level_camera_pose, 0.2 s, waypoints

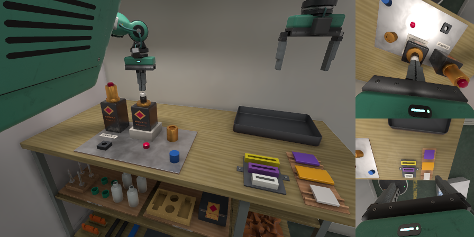R 340 82 510, 0 100 0, 99 0 -12, 110. L -147 199 726, -1 100 -1, -99 -1 11, 3. Base. Camera 1223, 0 42 91, 100 1 0
R585520377500600500599500488110 L463550431499600499401499511003 B500500500

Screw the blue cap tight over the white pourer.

L463549431499600499401499510006
